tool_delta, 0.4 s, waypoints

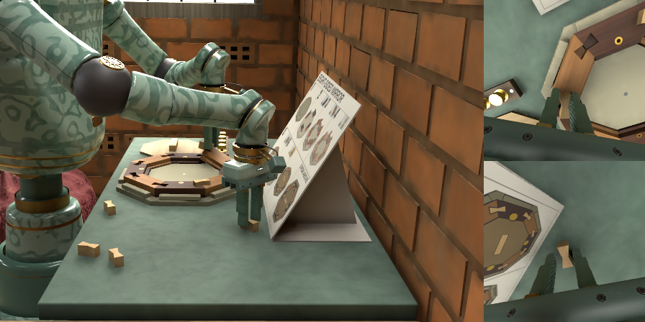R 24 440 1048, 1 100 0, -68 0 -74, 27. L -70 391 1415, -1 100 1, -57 1 -82, 17. Base. Camera 1284, 1 29 96, 100 -2 0

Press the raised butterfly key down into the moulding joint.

R502500501500499501500 L543509499499502533483 B500500499
